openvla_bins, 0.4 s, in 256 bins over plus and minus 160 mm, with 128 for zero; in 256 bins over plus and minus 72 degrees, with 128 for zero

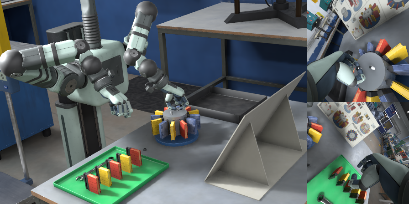R -106 53 1527, 11 92 36, 76 15 -63, 13, tips 14 21 90, 14 58 91, 5 36 62, -8 34 55. L 93 32 1735, 10 92 38, -99 9 5, 3, tips 14 -29 90, 15 -52 91, 6 -37 56, -9 -35 50. Base. Camera 784, -9 -92 -37

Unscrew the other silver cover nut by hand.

128 128 128 128 128 128 43 128 128 128 128 128 128 128 128 128 128 128 128 128 128 128 132 167 143 13 128 130 129 128 125 129 128 128 128 128 128 128 128 128 128
